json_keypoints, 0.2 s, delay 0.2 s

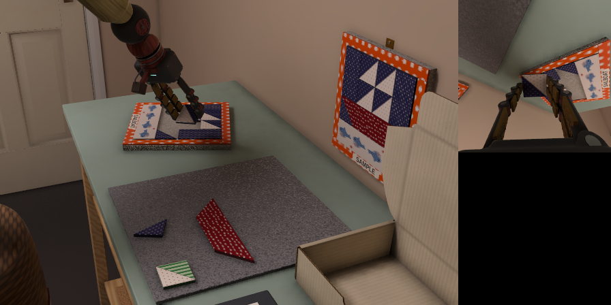R 576 273 126, 47 23 -85, -65 74 -16, 56. Base. Camera 271 -937 653, 29 84 -46, 95 -32 0
{"arm": {"points": [520.3, 245.6, 228.8, 601.3, 245.0, 132.5, 551.7, 301.1, 120.3]}, "base": [0.0, 0.0, 0.000]}

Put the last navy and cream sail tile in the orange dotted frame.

{"arm": {"points": [550.3, 316.4, 227.9, 625.3, 323.2, 127.6, 565.9, 362.9, 112.5]}, "base": [-0.1, 0.0, 0.000]}
